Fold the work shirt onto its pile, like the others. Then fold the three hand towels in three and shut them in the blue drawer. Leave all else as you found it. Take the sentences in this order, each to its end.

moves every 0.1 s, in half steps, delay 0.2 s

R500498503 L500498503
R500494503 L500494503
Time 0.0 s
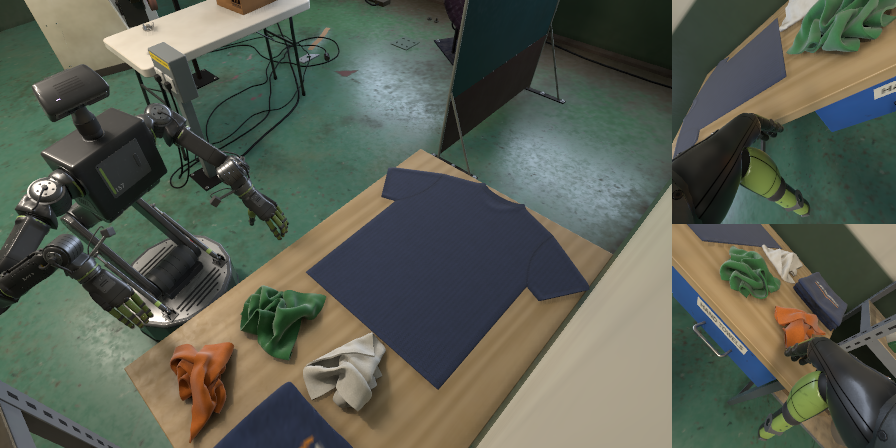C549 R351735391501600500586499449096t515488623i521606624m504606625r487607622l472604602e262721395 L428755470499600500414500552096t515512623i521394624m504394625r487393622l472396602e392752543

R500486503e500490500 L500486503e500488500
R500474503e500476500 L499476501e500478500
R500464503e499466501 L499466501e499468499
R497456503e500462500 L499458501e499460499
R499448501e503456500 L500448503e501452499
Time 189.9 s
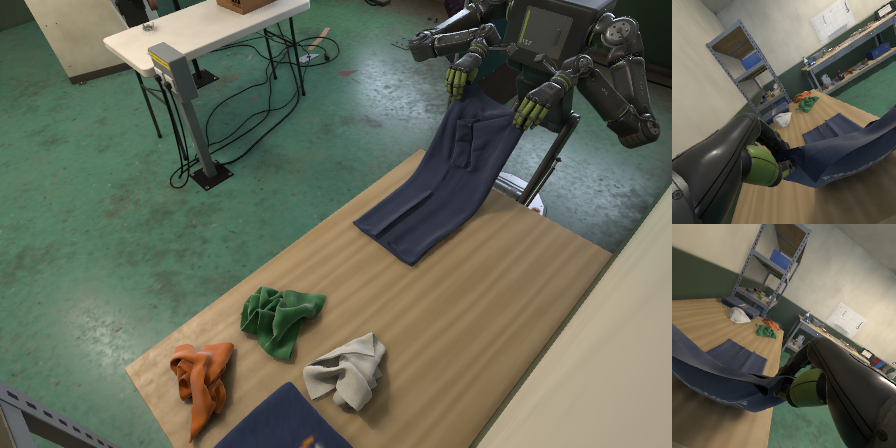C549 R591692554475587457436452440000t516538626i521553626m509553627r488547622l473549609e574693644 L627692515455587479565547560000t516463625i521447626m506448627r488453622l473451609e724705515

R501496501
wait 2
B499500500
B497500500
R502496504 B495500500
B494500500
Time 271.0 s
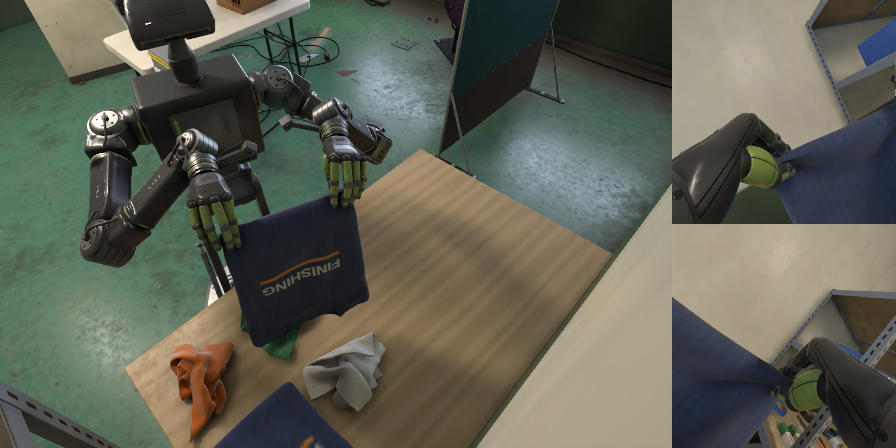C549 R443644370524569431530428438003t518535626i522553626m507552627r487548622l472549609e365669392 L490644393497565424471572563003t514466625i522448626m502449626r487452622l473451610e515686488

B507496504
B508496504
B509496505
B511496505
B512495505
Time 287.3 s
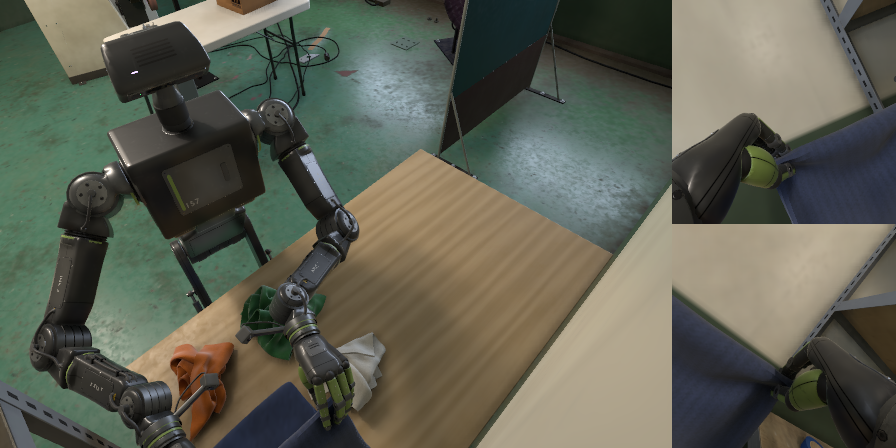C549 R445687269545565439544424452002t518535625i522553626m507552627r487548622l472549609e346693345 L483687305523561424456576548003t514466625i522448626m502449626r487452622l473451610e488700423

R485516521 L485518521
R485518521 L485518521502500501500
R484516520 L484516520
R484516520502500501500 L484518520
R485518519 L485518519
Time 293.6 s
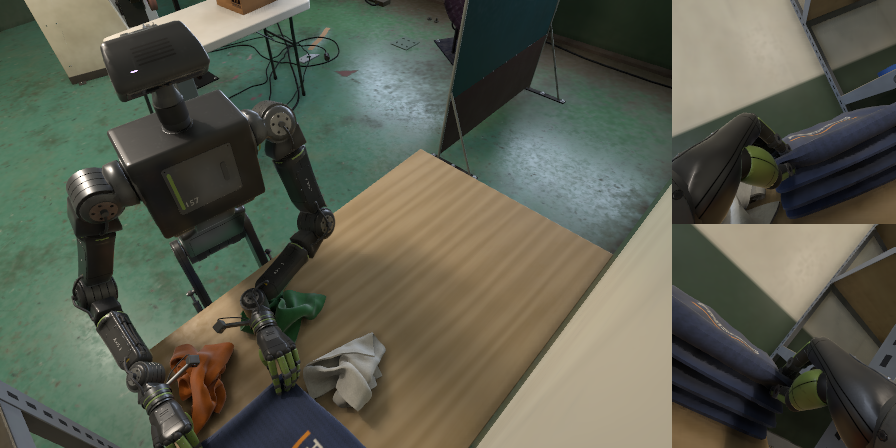C549 R415739301548562438542422454002t518535626i522553626m507552627r487548622l472549609e329724397 L453739337524558422458578546003t514466625i522448626m502448626r487451622l473451610e472725450

R498494506t497492499i500513500m498516499r499520500l499519501 L498494506t501507499i498486500m501484499r499478501l498481501
R497492505t498486499i502517499r500520500l500521500 Lt500513499i496481499r500484500l500481500
R497492505t498483500i501517499m500515499l501512499 L498492503t500516500i498482498m501485499r501491498
R498494506t499490500i500510499m500507500r501507500l502506499 L498492506t500509500i499490499m501493500r501495499l501493499
R498494506t500497500i500502500l501503499 L498494506i500498500l501496499
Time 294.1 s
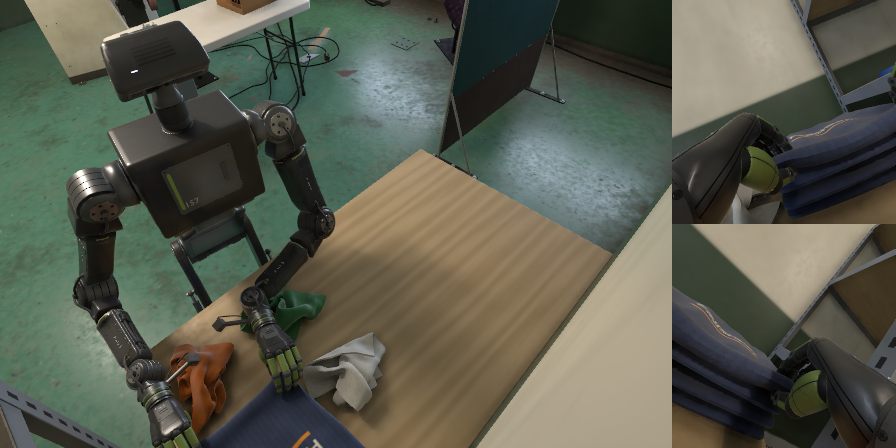C549 R414738302547562437542421455025t515527624i521567626m504567626r487568622l471570610e329724398 L452738337524559423457578546025t515473624i521434626m504433625r487432623l471432610e473725451

R497494508t501501500i500499500 L497494508t500502500
R492494512 L492494512t500500501m500501500
R487492515502500501500i500499500 L486494517502500501500t500499500
R484490520503500502500 L483492522502500504500
R480488525505500503500 L479488524504500505500
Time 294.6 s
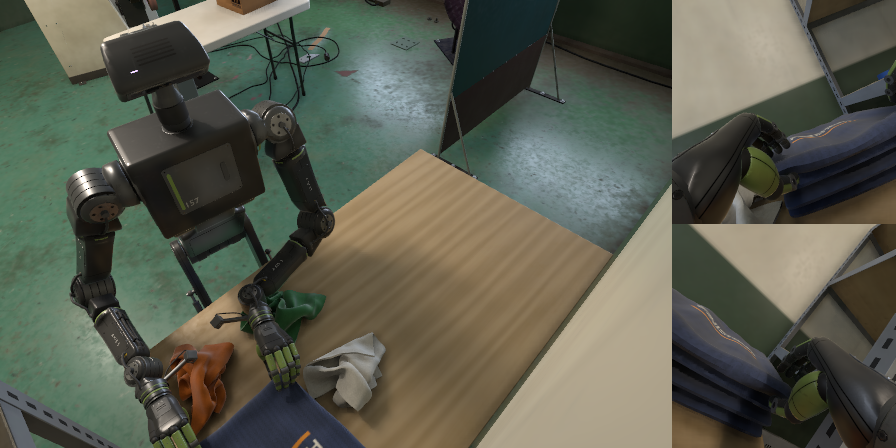C549 R412737304547562437542422454035t515522624i521572626m504572626r488572622l472574609e327724399 L451737339524559423457578546036t515479625i521429625m504428625r487428622l472426609e472725452

R478482529505500506500e445466489 L477484526504500505500
R476472527507500507500e433452474 L476472527507500507500
R477458526509500508500 L478460529509500508500
R485444526512498511500 L481444524512500511500e494502501
R490432522514498515500 L488434521515500513500e493498488
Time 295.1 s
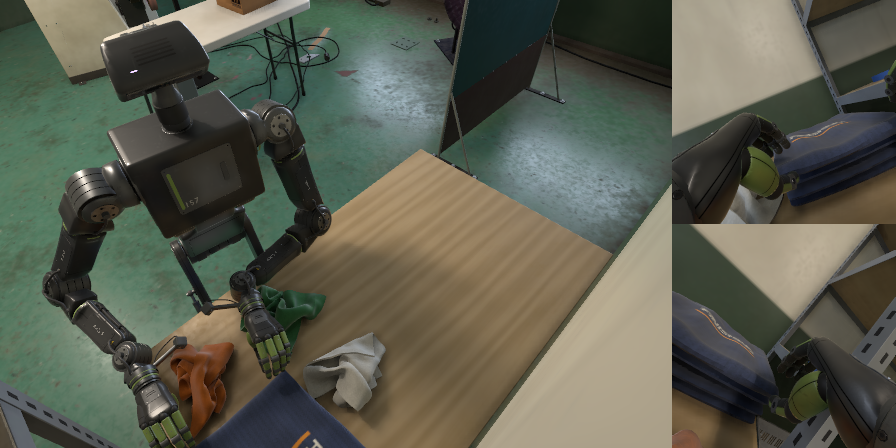C549 R406733310544568441546427450034t515522624i521571626m504572626r488572622l472574609e315716397 L444733346521564426453573550034t515478624i521429625m504429625r487428622l472426609e470727456

R497426515514500515500 L494428515514500515500e492498480
R502432511513500513500 L499432509513500513500
R503458507509500508500 L501456506
hold
R501496503 L502498504500500500500
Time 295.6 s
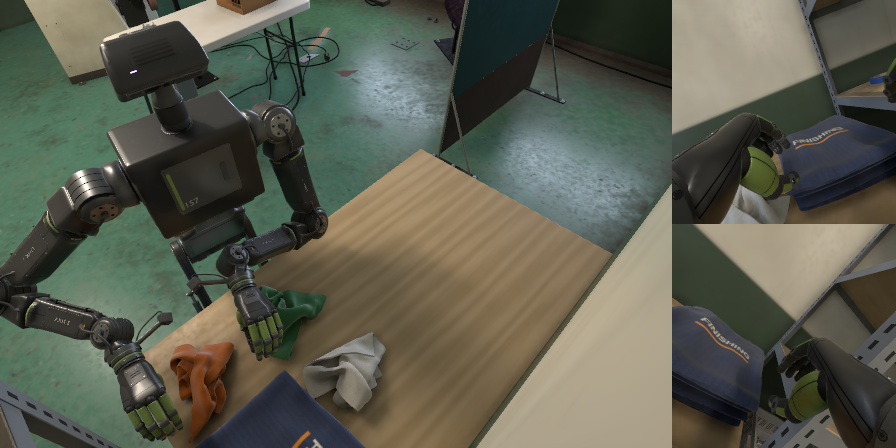C549 R404716314535579449554439442034t515522624i521571626m504572626r488572622l472574609e301693377 L442716350512574434446561558034t515478624i521429625m504429625r487428622l472426609e468727453

hold
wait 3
L502498501
L503498499
hold
L499498502
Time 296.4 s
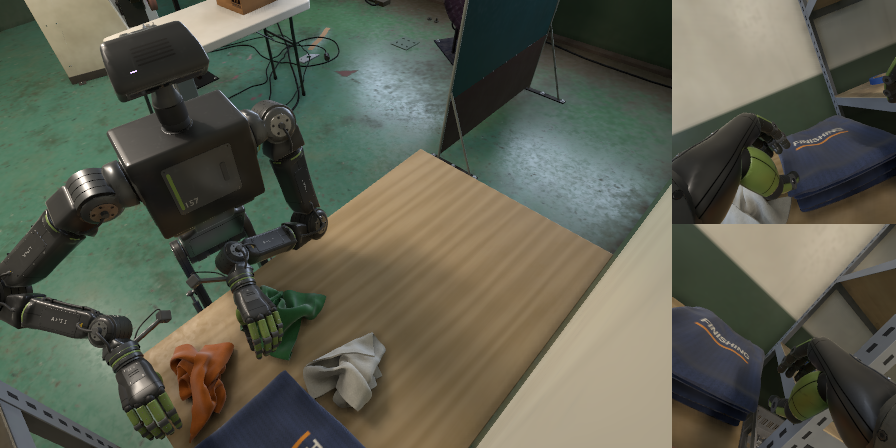C549 R404716315535579450554440441034t515522624i521571626m504572626r488572622l472574609e300691375 L442716350512575434446560558034t515478624i521429625m504429625r487428622l472426609e467727452

hold
hold
B498500500
B493501501
B485502503
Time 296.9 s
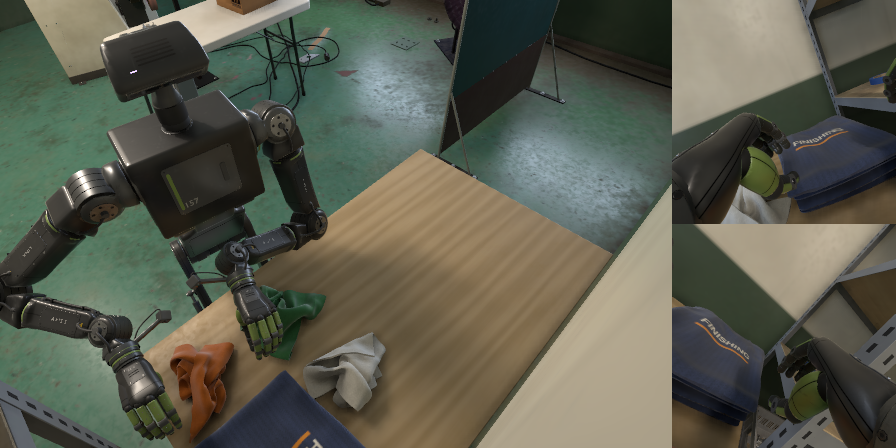C549 R404716314535579450554440441034t515522624i521571626m504572626r488572622l472574609e300691375 L442716350512574434446560558034t515478624i521429625m504429625r487428622l472426609e467727452

B476503505
L499496509 B468504506
B461506507
B455507508
B449507509
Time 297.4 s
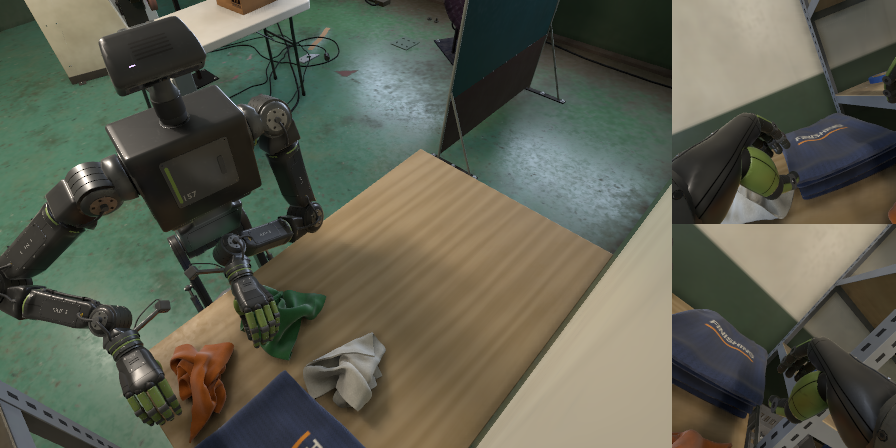C549 R401716323536579451555440442034t515522624i521571626m504572626r488572622l472574609e297690383 L439716359513575435445560558034t515478624i521429625m504429625r487428622l472426609e463727462

B443507510
B439508510
B436508511
B433509512
B431509512
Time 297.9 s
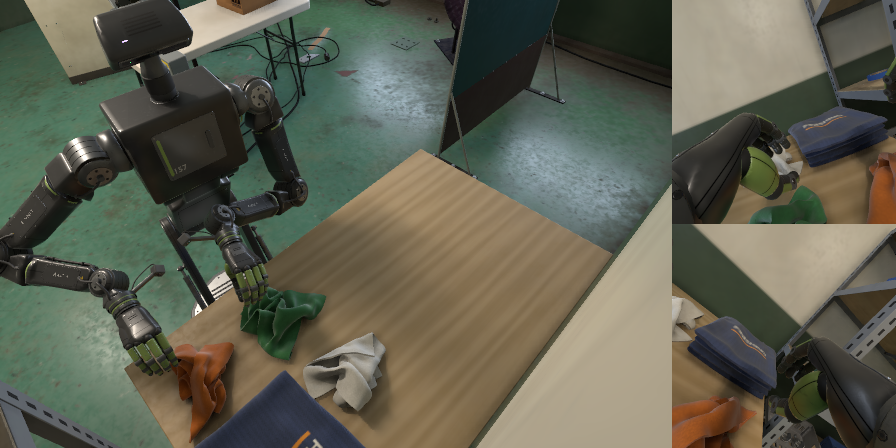C549 R393716349537579452557440444034t515522624i521571626m504572626r488572622l472574609e286691405 L429716386515575435443560556034t515478624i521429625m504429625r487428622l472426609e449727489

B431509512
B431509512
B433509512
B435508512
B439508511
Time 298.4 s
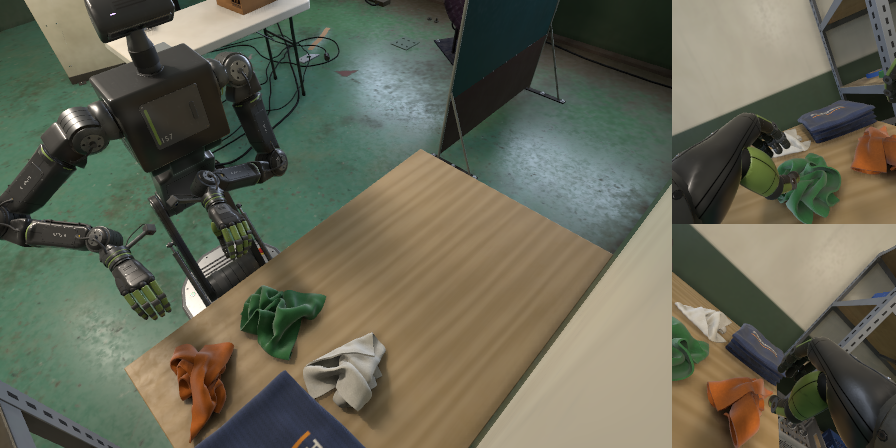C549 R380716382539579454559439447034t515522624i521571626m504572626r488572622l472574609e272691433 L415716420518574436440560553034t515478624i521429625m504429625r487428622l472426609e431727524

B443508510
B448507509
B454506508
B460505507
B468504506
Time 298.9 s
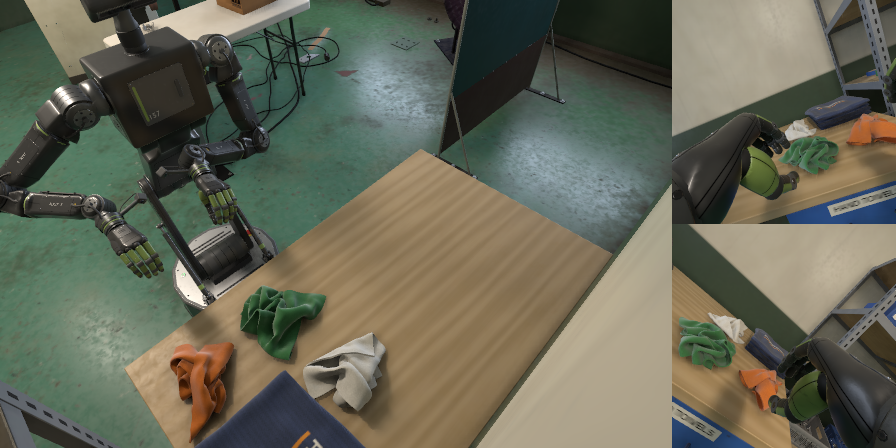C549 R368716410541579455561439449034t515522624i521571626m504572626r488572622l472574609e258691457 L401716450521574436438561550034t515478624i521429625m504429625r487428622l472426609e413727554

B475503505
B484502503
B492501501
hold
hold
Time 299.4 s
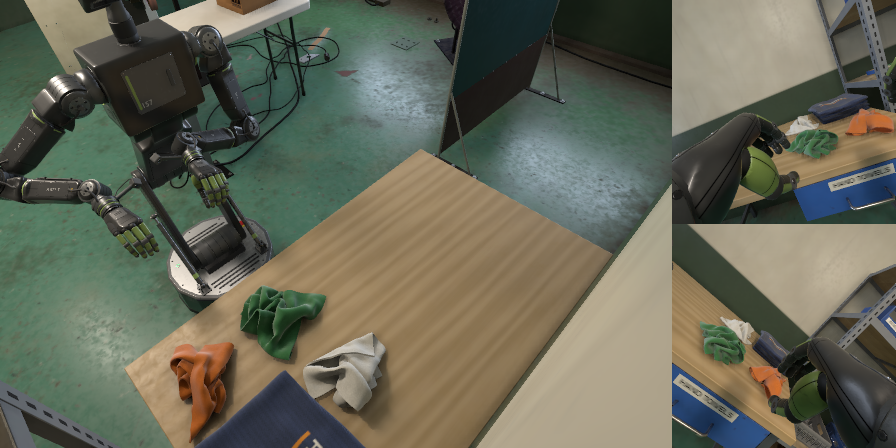C549 R361716425542579456562439451034t515522624i521571626m504572626r488572622l472574609e250691468 L394716465522574437437561549034t515478624i521429625m504429625r487428622l472426609e404727569

hold
hold
hold
R499498504 L499498504
R500508503e500510500 L500508503e499510499
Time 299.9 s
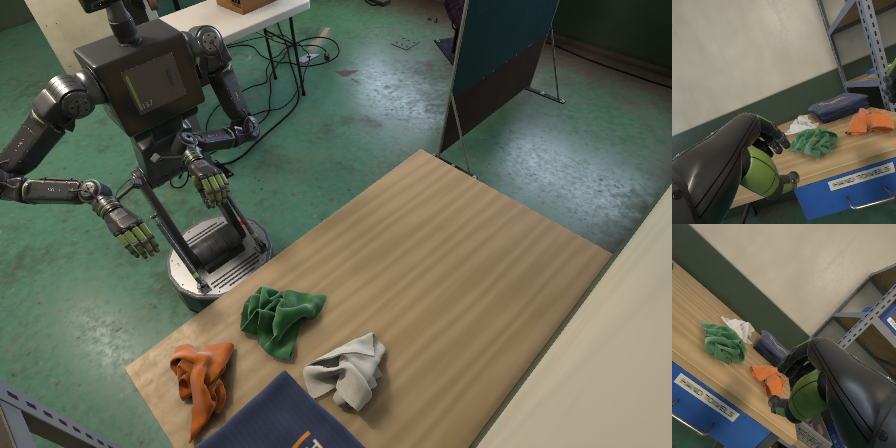C549 R362716424542579456562440450034t515522624i521571626m504572626r488572622l472574609e250691469 L394716465522575437437560549034t515478624i521429625m504429625r487428622l472426609e403727570

R501522501e500524500 L501524501e499526499
R501538501e500538500 L501538501e500538500
R500548503e500548506 L500548503e500542503
R500546503e500548506 L500546503e499542501
R500542503e499544501 L500542503e497542500
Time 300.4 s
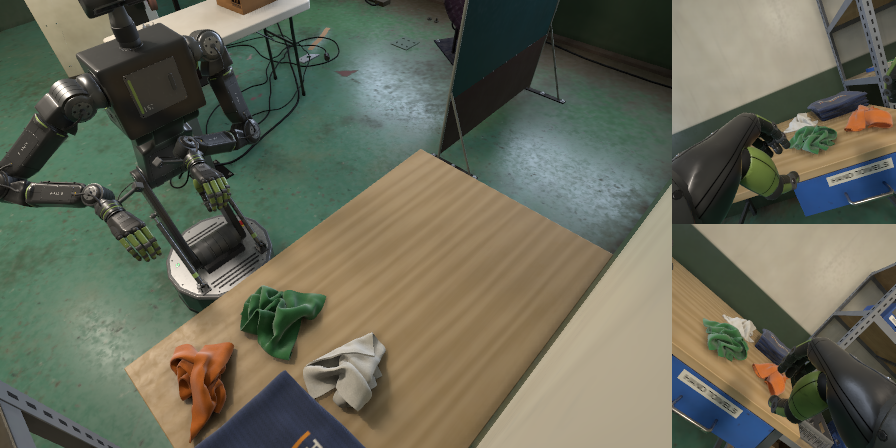C549 R362721424542579456562440450034t515522624i521571626m504572626r488572622l472574609e250696469 L394721465522575437437560549034t515478624i521429625m504429625r487428622l472426609e403731570

R500538503e499540499 L500538503e499542499
R500538503e499540499 L500540503e499542499
R501538501e500540500 L501540501e500542497
R501532501e498536496 L501532501e500540494
R501518501e498524493 L501518501e500532492
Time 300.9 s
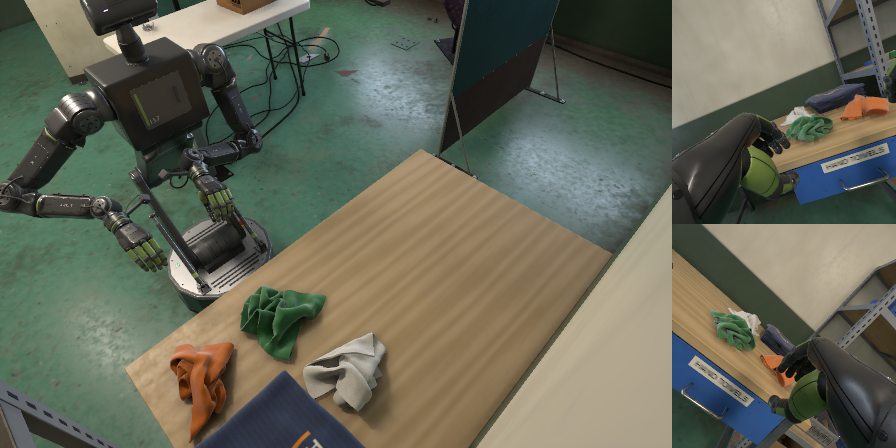C549 R361733424542579456562439450034t515522624i521571626m504572626r488572622l472574609e250708470 L394734465522574437437560549034t515478624i521429625m504429625r487428622l472426609e403743570

Re498508496
R501498501
hold
hold
hold
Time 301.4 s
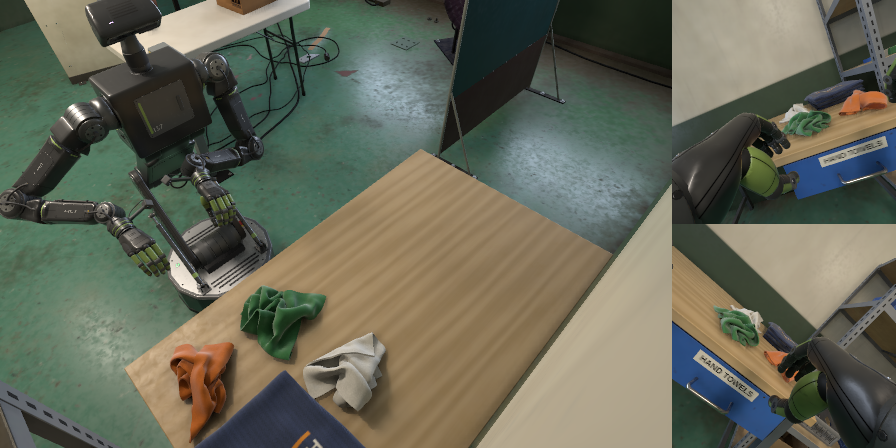C549 R361738424542579456562439450034t515522624i521571626m504572626r488572622l472574609e250713469 L394738465522574437437561549034t515478624i521429625m504429625r487428622l472426609e403749570

R503510506497502497500t500497500i500503500m500503500r500503500l500503500 L514498511501500499500t500507500i500493500m500493500r500493500l500493500
R506524508497504494500 L533498523504502498500
R510538512495504490500l500502500 L551496534507504498500
R513548515494506486500 L564494543508504497500e555488541
R515558517492508485500 L572494549510504495500e567482549
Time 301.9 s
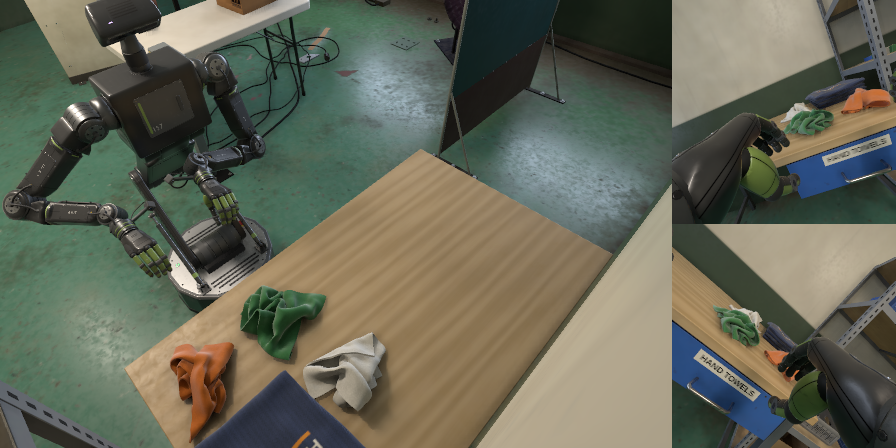C549 R362741425543578455560438450038t515520624i521573626m504574626r488574622l472576609e251718472 L397738467523575438438560551044t515483624i521424625m504424625r487423622l472421609e406749572

R518564516492508485500 L578494551511506494500e570476554
R519566518492508485500 L581494551513504495500e567470557
R522566518491508486500 L581494551511502497500e563464559
R529564513491504489500 L578494546511500500500
R538562509493502493500 L573494542511498500500
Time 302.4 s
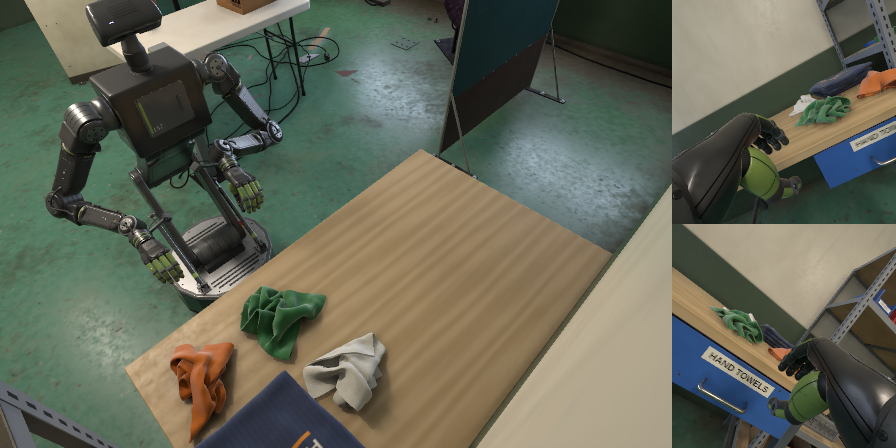C549 R367756429550568447548427451040t515519624i521574626m504575626r488575622l472577609e261740498 L417738480523580445443557559048t515485624i521422625m504422625r487421622l472419609e423744585

R547564500494500495500 L575494540514496500500
R552568491494500495500e665522578 L576494544514494500500
R553566484494500495500e635508528 L571492547514492500500
R549556474496500496500e590502483 L561490549517492497500
R539542468e555502464 L548490542517492497500
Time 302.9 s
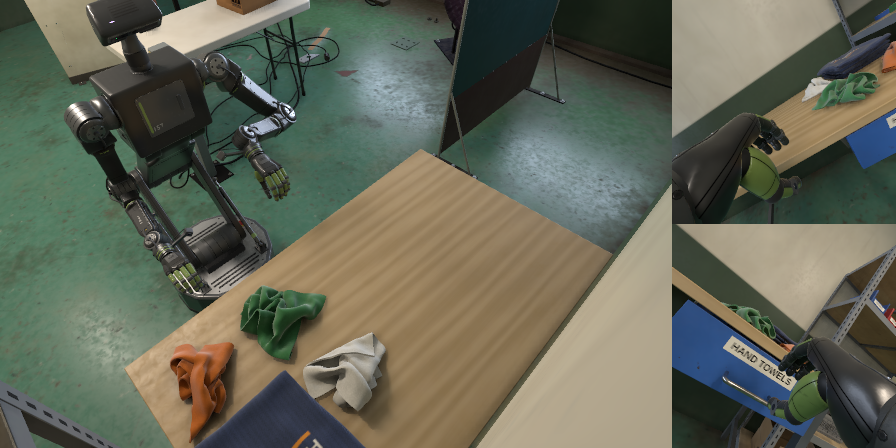C549 R378774429554561442541421456040t515519624i521574626m504575626r488575622l472577609e297753527 L438737492524586455442550564048t515485624i521422625m504422625r487421622l472419609e436733598

R529530469e534502461 L535490533514494497500
R518518478e516502471 L520494519510496495500
L509496508
L500498503
hold
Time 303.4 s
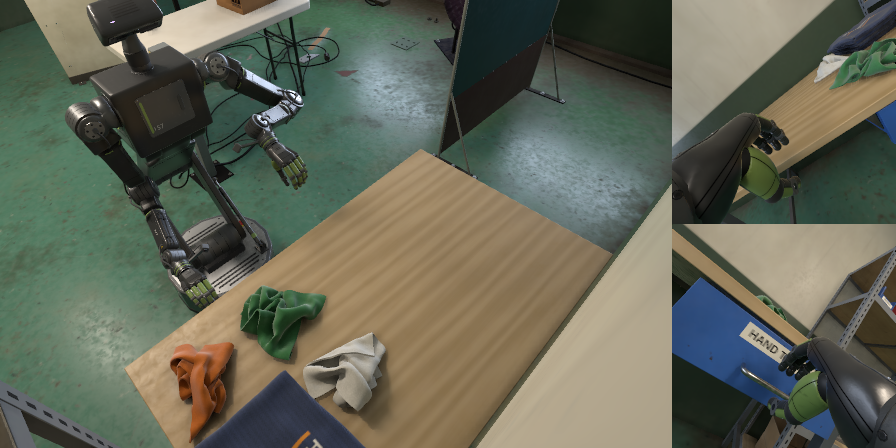C549 R388784422555558440540419457040t515519624i521574626m504575626r488575622l472577609e312753520 L450735502529590467439544566048t515485624i521422625m504422625r487421622l472419609e442725605

hold
hold
R499500499
R497502497 L494498497
R496500496
hold
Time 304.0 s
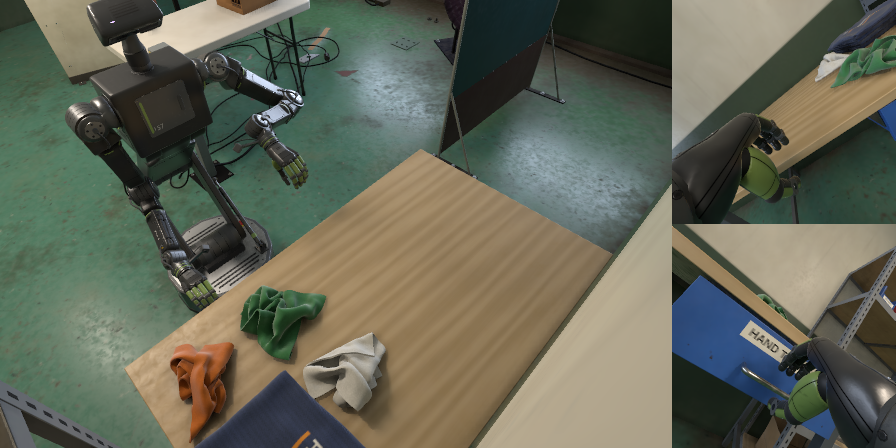C549 R388784422555559440540419457040t515519624i521574626m504575626r488575622l472577609e312753520 L450735503530590468439544566048t515485624i521422625m504422625r487421622l472419609e442725605

L499498499
hold
R500500500t500505500i500494500m500494500r500494500l500495500
R503502497
R505504494t500505500i500494500m500494500r500494500l500495500
R510508490500500497500t500501500i500498500m500499500l500497500e508500483
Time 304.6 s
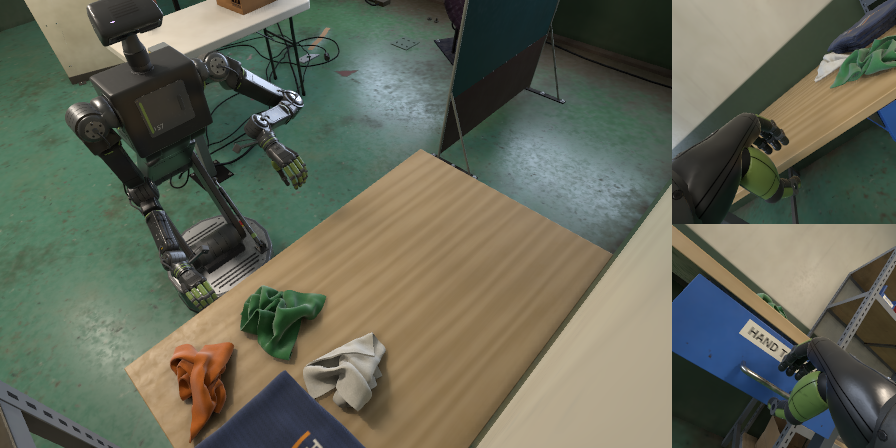C549 R388785421555558440540419457038t515520624i521573626m504574626r488574622l472576609e312753519 L450735502530590468439544566048t515485624i521422625m504422625r487421622l472419609e442725605

R512512487t500507499i500496499m500498499e511500477
R514514485t500502500i500499500m500499500e515498475
R512512484t500505499i500497499m500497499e516498477
R511508488t500499500i500501500m499500500e511498480
R508506491e505498486
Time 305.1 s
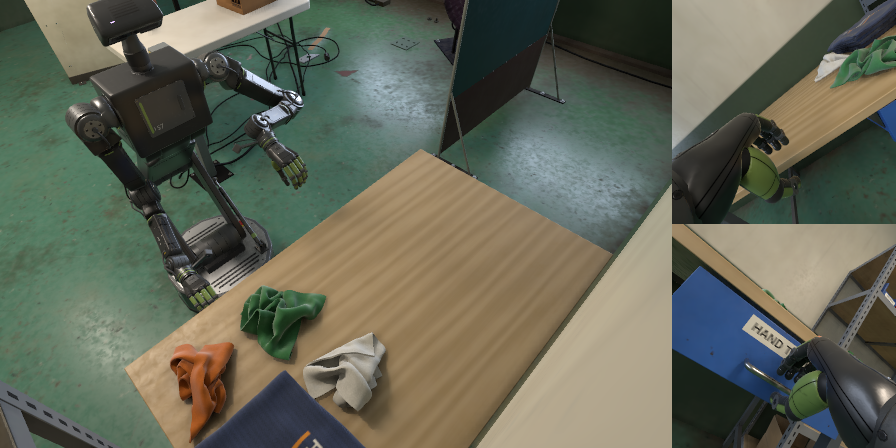C549 R391788419556558440539418457024t515528624i521566625m504568625r488568622l472570609e315753515 L450735502530590468439544566048t515485624i521422625m504422625r487421622l472419609e442725605

hold
hold
hold
hold
Rt500503500i500496500m501495500r500494500l500495500
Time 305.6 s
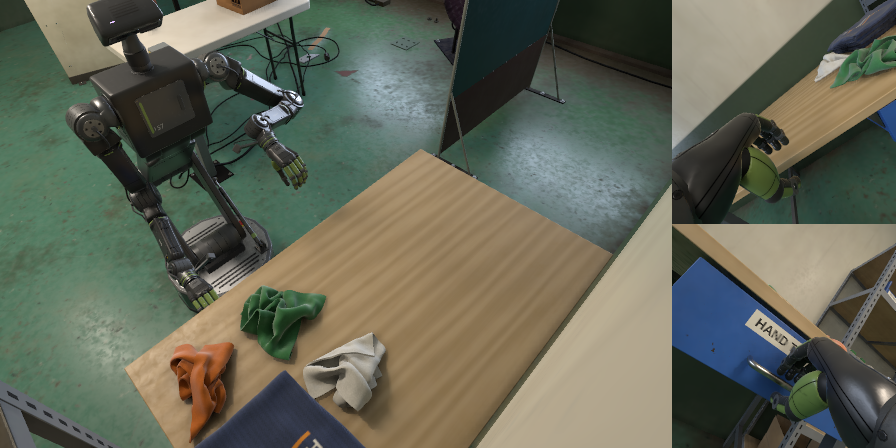C549 R393789417556558440539418457025t515527624i521567625m503567625r488568622l472570609e317753511 L450735502530590468439544566048t515485624i521422625m504422625r487421622l472419609e442725605

hold
Ri500496500m500495500r500494500l500495500
Rt500503500i500496500m500495500r500494499l500495500
Ri500496500m500495500r500494500l500495500
Ri500496500m500495500r500499500l501494500
Rt500503501i500496500m499500500l501494500
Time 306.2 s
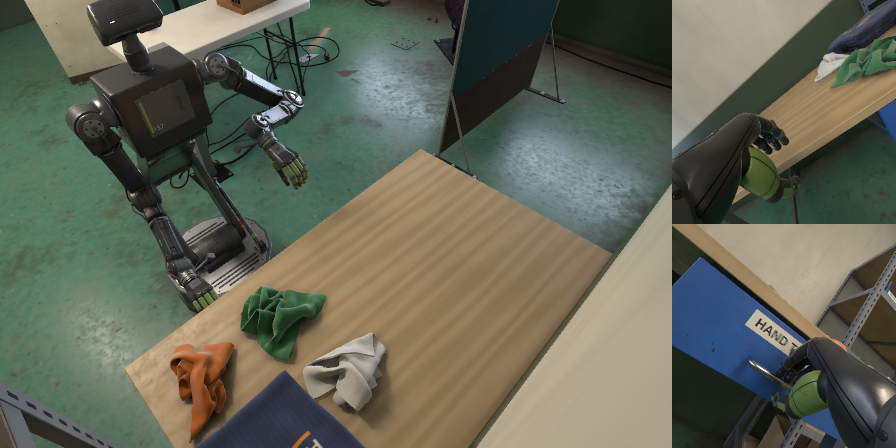C549 R393789417556558440539418457015t515531624i521561625m504561625r488560622l472563609e317753511 L450735502530590468439544566048t515485624i521422625m504422625r487421622l472419609e442725605

Ri500495500m500501500l500494500
Rt500504500i499500500l500495500
Rt499506500i500501500l500496500
Rt499506500
Rt500505500
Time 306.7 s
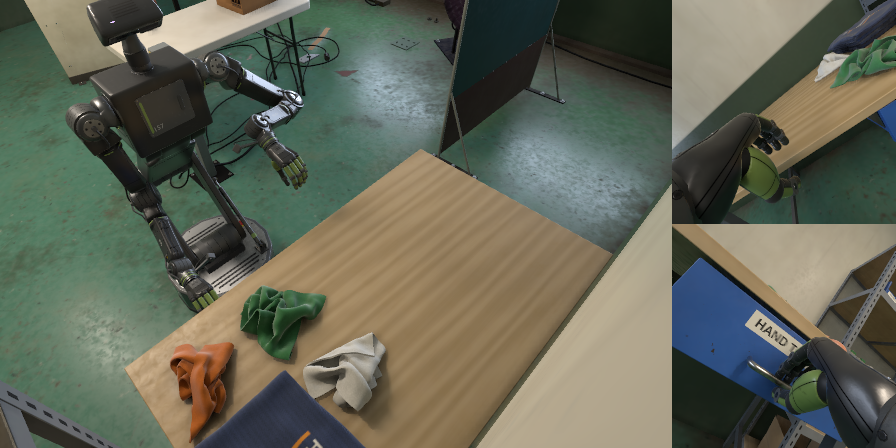C549 R393789417556558440539418457010t516535625i521559626m504560626r488560622l472555609e317753511 L450735502530590468439544566048t515485624i521422625m504422625r487421622l472419609e442725605

Rt500501499i500497499m500499499r500498499l500502500
Rt501513495i499491497m500495498r500497499
Rt503524489i499485494m500492496r500495498
Rt504532484i499481492m500490496r501494498
hold
hold
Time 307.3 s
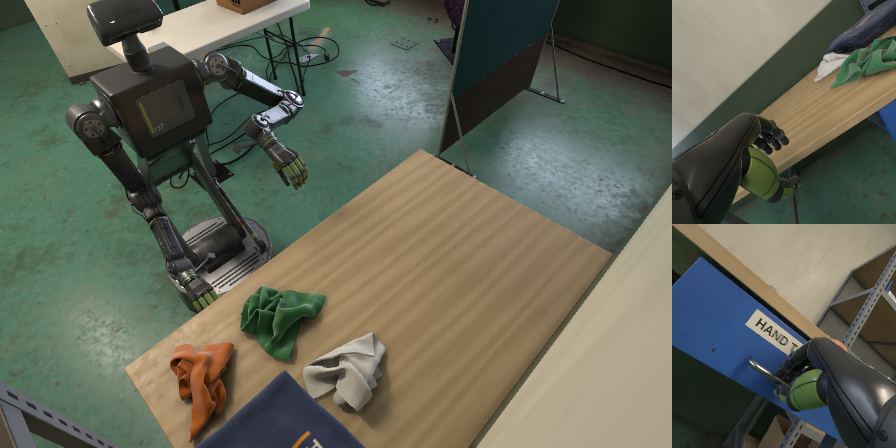C549 R393789417556558440539418457004t515539624i521558625m504560625r487560622l472555609e317753511 L450735502530590468439544566048t515485624i521422625m504422625r487421622l472419609e442725605

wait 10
R496496504
R493496507
R490498510e485502505
R490498510e482504505
R489496512e483504506
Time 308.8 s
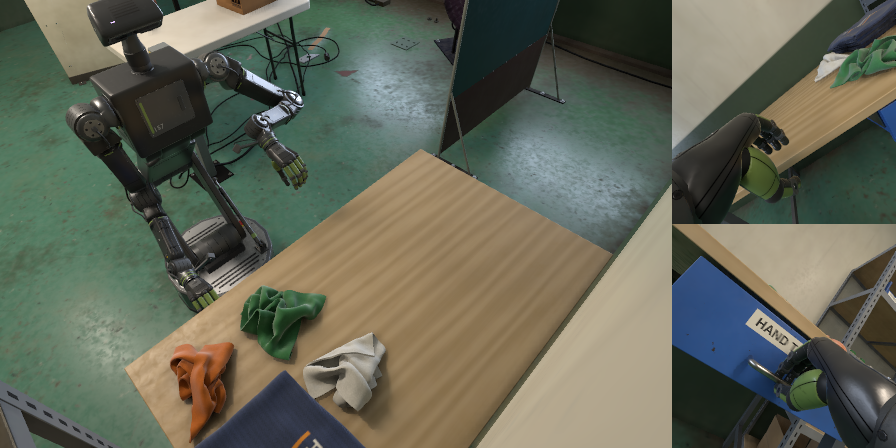C549 R392789417555558440539418457003t515540624i522557625m503559625r488560622l472555609e316753512 L450735502530590468439544566048t515485624i521422625m504422625r487421622l472419609e442725605

R489496512e485502508
R490496510e483502506
R490496510e485502505
R489496512e485502508
R489496512e485500508
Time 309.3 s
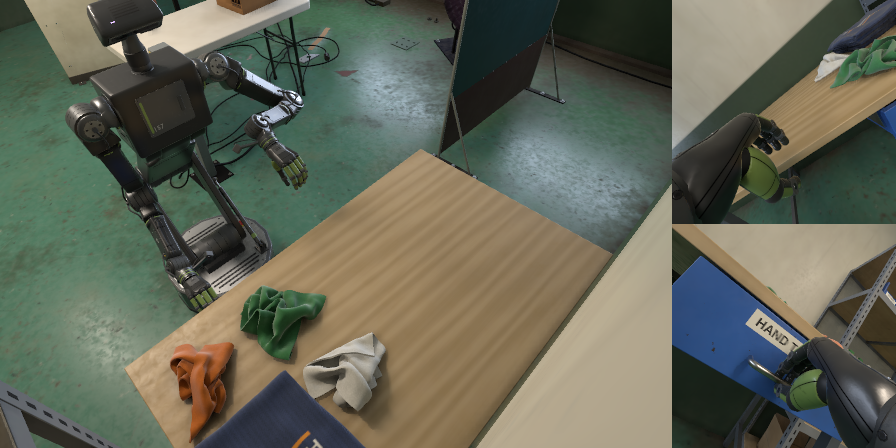C549 R390790419555558440539418457003t515540624i522557625m503559625r488560622l472555609e312754513 L450735502530590468439544566048t515485624i521422625m504422625r487421622l472419609e442725605

R492496509
hold
hold
hold
R492496509
R481496520
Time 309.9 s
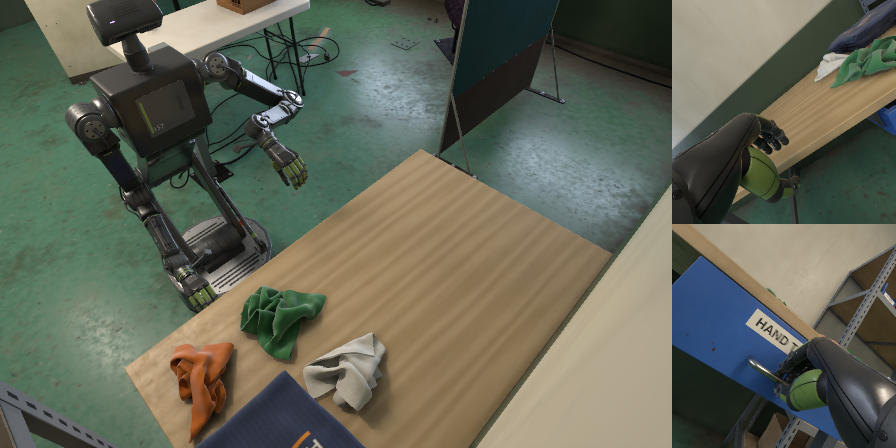C549 R389790421555558440539418457003t515540624i522557625m503559625r488560622l472555609e309754514 L450735502530590468439544566048t515485624i521422625m504422625r487421622l472419609e442725605

R473496529
R470496535
R471496533
R471496533
R473496532
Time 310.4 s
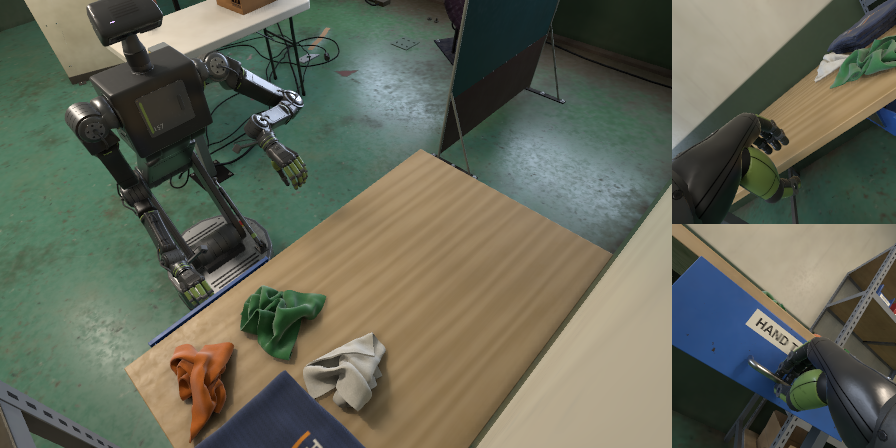C549 R383790427555558440539419457003t515540624i522557625m503559625r488560622l472555609e305754519 L450735502530590468439544566048t515485624i521422625m504422625r487421622l472419609e442725605

R471496533
R471496533
R471496533
R473496532
R473496532
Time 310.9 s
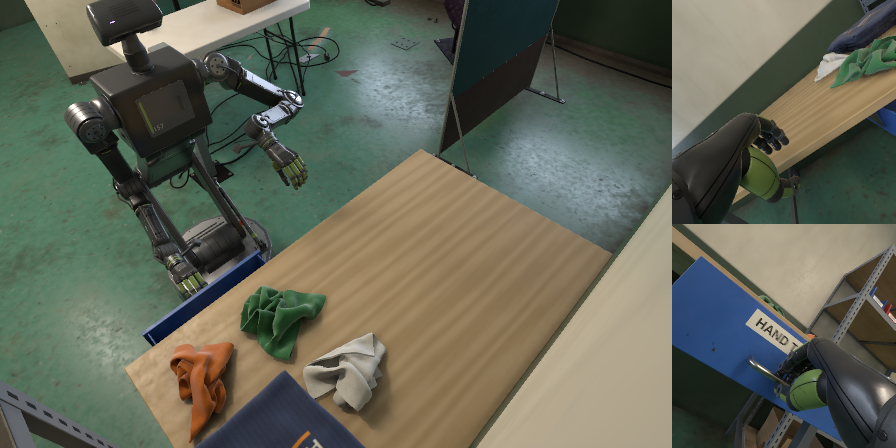C549 R376790434555558440539419457003t515540624i522557625m503559625r488560622l472555609e299753527 L450735502530590468439544566048t515485624i521422625m504422625r487421622l472419609e442725605

R473496532
R473496535
R473496535
R473496535
R474496533
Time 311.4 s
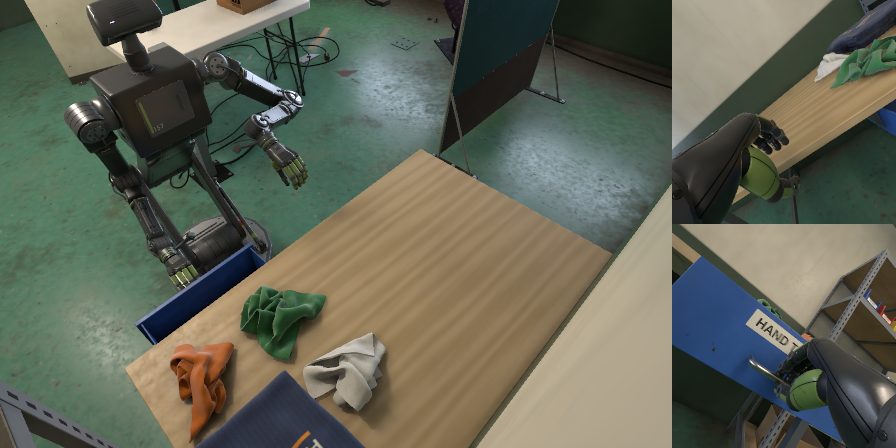C549 R369790442555558440539419457003t515540624i522557625m503559625r488560622l472555609e293751535 L450735502530590468439544566048t515485624i521422625m504422625r487421622l472419609e442725605

R474496533
R474496533
R474496533
R474496533
R473496535
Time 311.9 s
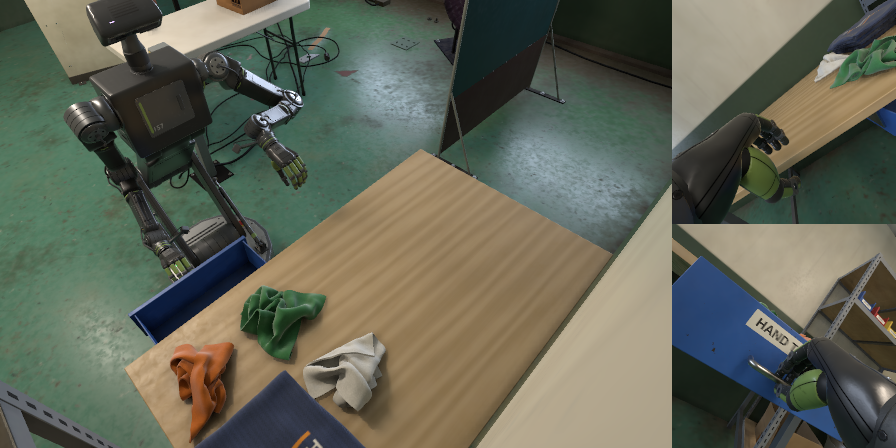C549 R361790450555558440539419457003t515540624i522557625m503559625r488560622l472555609e288747542 L450735502530590468439544566048t515485624i521422625m504422625r487421622l472419609e442725605

R474496536
R476496535
R482496527
R492496517
hold
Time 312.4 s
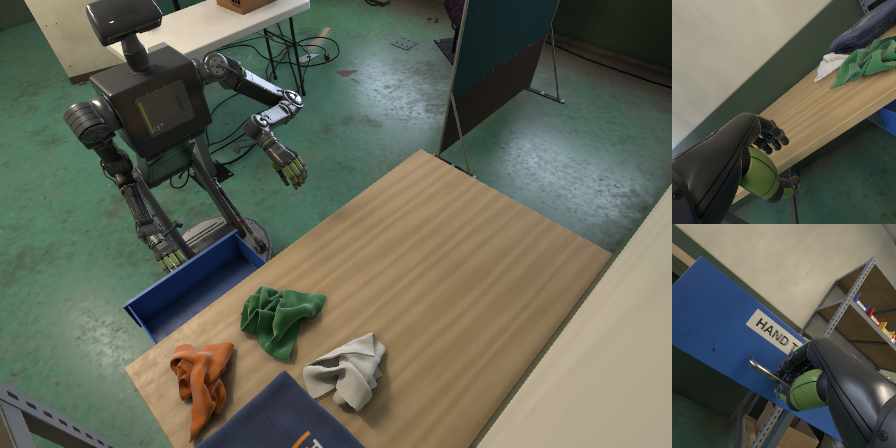C549 R354790457555558440539419457003t515540624i522557625m503559625r488560622l472555609e283743548 L450735502530590468439544566048t515485624i521422625m504422625r487421622l472419609e442725605

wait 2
R503494506
R499494510
R496496513
R495496514e482494502
R495496514e480494501
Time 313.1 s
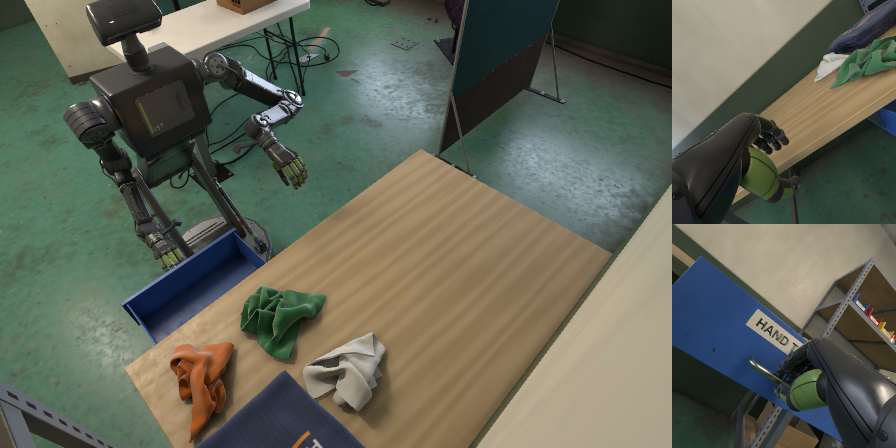C549 R353790459555558440539419457003t514540624i522557625m503559625r488560622l472555609e282742550 L450735502530590468439544566048t515485624i521422625m504422625r487421622l472419609e442725605

R495494514500498500500
R495494514
R496496513
R496496513e486494500
R495496514
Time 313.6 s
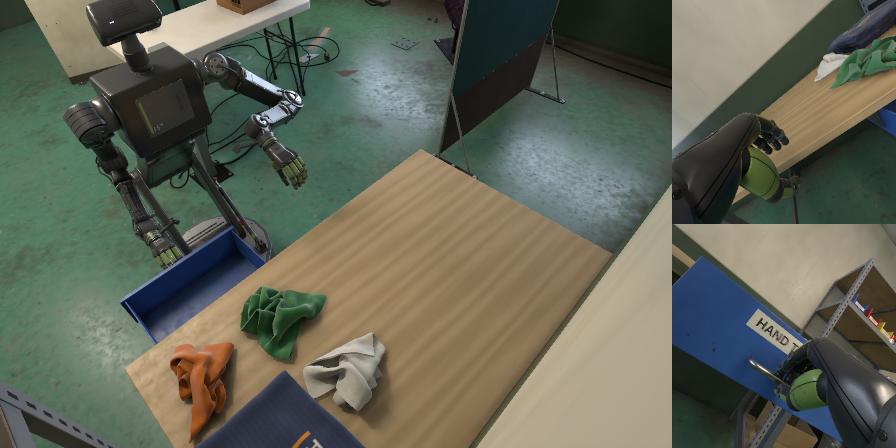C549 R350790461555558440540419457003t514540624i522557625m503558625r488559622l472555609e278741551 L450735502530590468439544566048t515485624i521422625m504422625r487421622l472419609e442725605

R495496514
R495494514e486492503
R495494514e483492501
R495496514
R496496513
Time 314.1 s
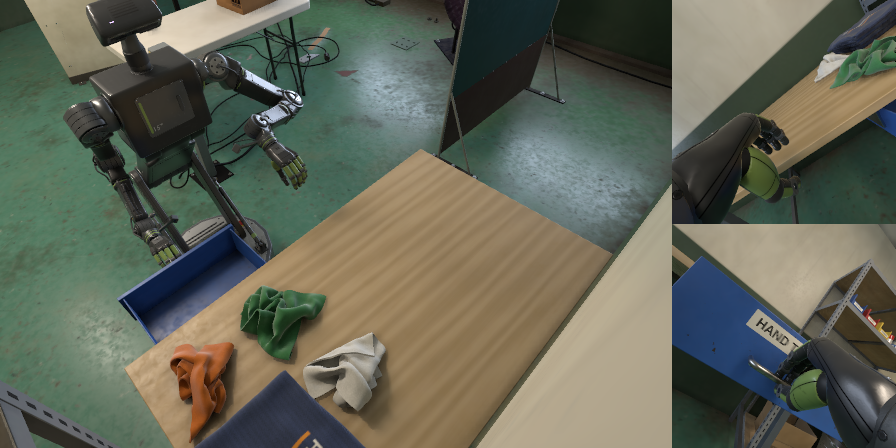C549 R348790463555558440539419457003t514540624i522557625m503558625r488559622l472555609e275739551 L450735502530590468439544566048t515485624i521422625m504422625r487421622l472419609e442725605

R496494513e487494502
R495494514e483492501
R495496514
R495496514
R495494514e487492502
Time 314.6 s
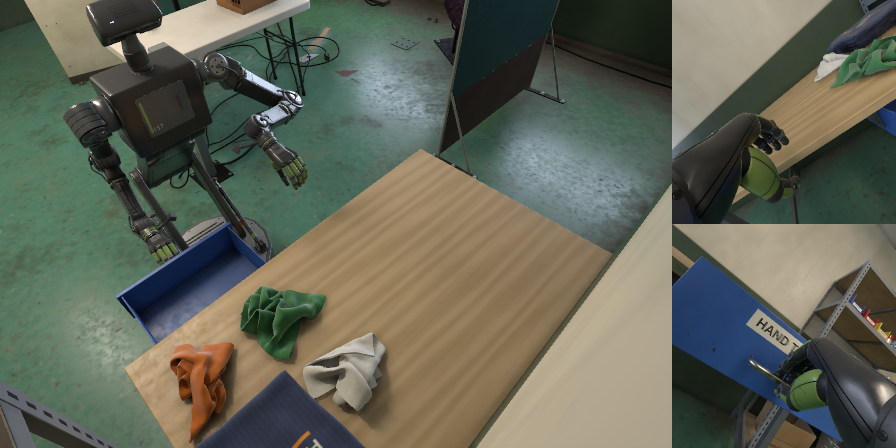C549 R346790465555558440539419457003t514540624i522557625m503558625r488559622l472555609e272738551 L450735502530590468439544566048t515485624i521422625m504422625r487421622l472419609e442726605

R495494514
R496494513
R496494513
R495494514
R495494514
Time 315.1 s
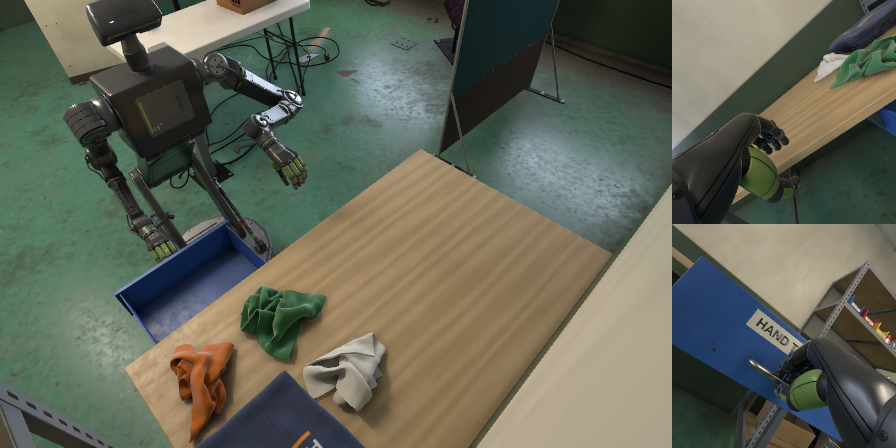C549 R344790468555558440539419457003t514540624i522557625m503558625r488559622l472555609e270736552 L450735502530590468439544566048t515485624i521422625m504422625r487421622l472419609e442725605

R495494514
R496494513
R496494513
R496494513
R493494513
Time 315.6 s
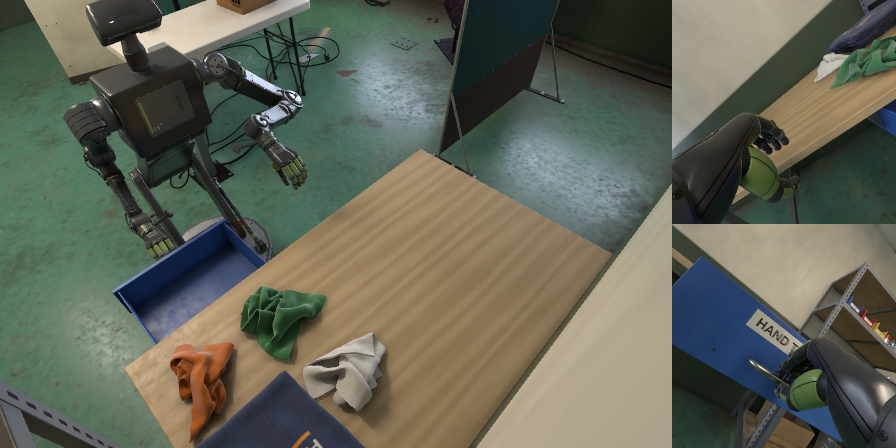C549 R342790470555558440539419457003t514540624i522557625m503558625r488559622l472555609e268735553 L450735502530590468439544566048t515485624i521422625m504422625r487421622l472419609e442725605

R493494513
R495494514
R496494513
R495494511
R493494513
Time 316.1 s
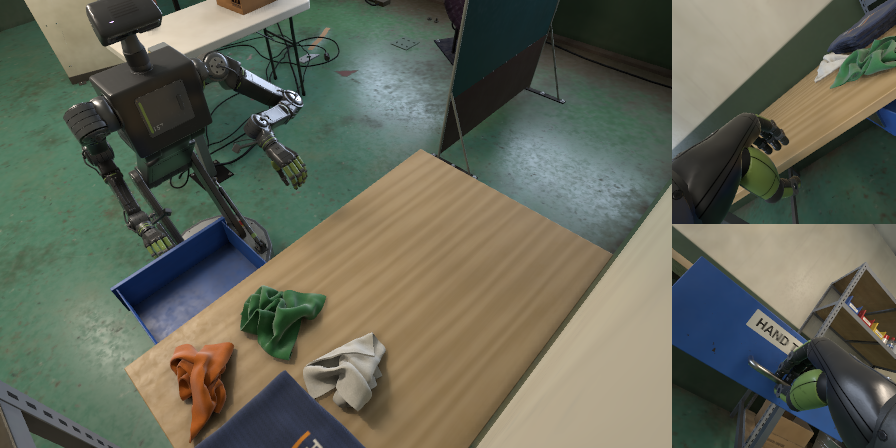C549 R340790472555558440539419457003t514540624i522557625m503558625r488559622l472555609e267733554 L450735502530590468439544566048t515485624i521422625m504422625r487421622l472419609e442725605

R495494514
R495494514
R495494511
R495494511
R495494511
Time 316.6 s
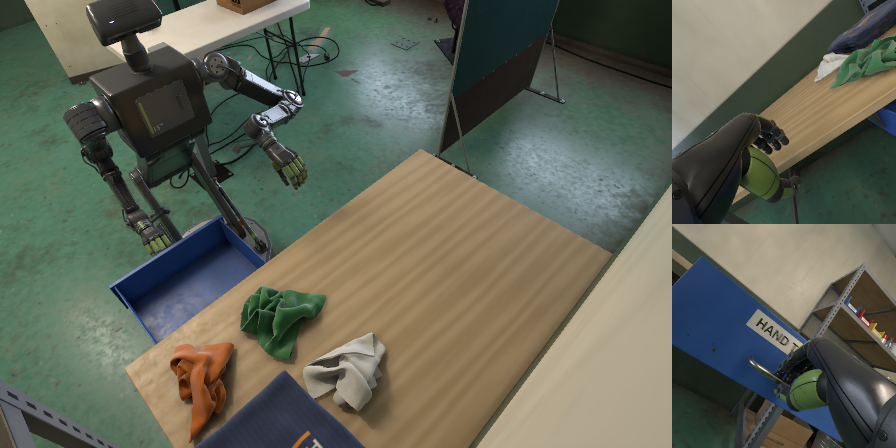C549 R337790475555558440539419457003t514540624i522557625m503558625r488559622l472555609e266732556 L450735502530590468439544566048t515485624i521422625m504422625r487421622l472419609e442725605

R493494513
R493494513
R493494513
R495494511
R495494511
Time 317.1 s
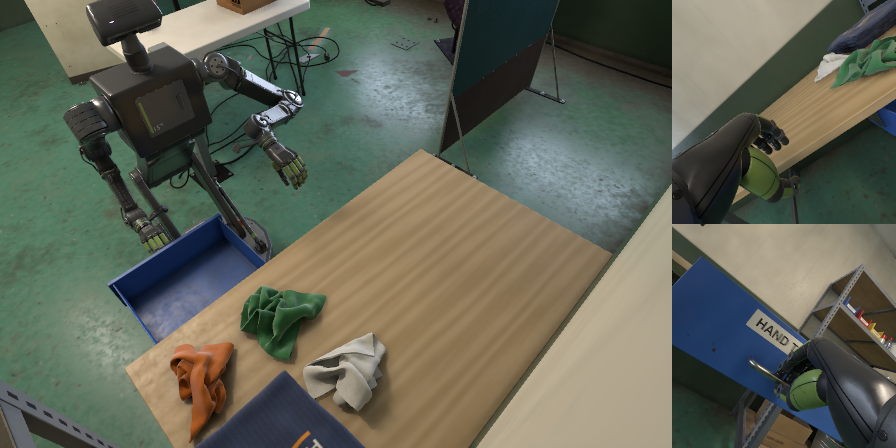C549 R335790477555558440539419457003t514540624i522557625m503558625r488559622l472555609e265730557 L450735502530590468439544566048t515485624i521422625m504422625r487421622l472419609e442725605

R493494513
R493494513
R493494513e487492499
R495494511e484492496
R495494511e486492498
